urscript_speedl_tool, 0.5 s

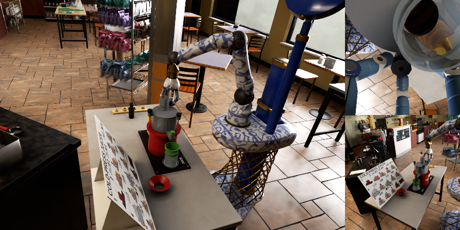R 41 605 1208, 0 100 -1, -72 0 69, 29, tips 0 -22 147, 20 11 146, -19 11 147. Base. Camera 878, 4 50 87, 100 -9 0

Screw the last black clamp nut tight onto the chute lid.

speedl(in_tool([0.000, 0.000, 0.000, 0.00, 0.00, 0.00]), a=5)
rq_move(241)
set_thumb([0.000, 0.023, -0.010])
set_index([-0.025, -0.015, -0.013])
set_middle([0.027, -0.015, -0.015])
set_base([0.000, 0.000, 0.000])
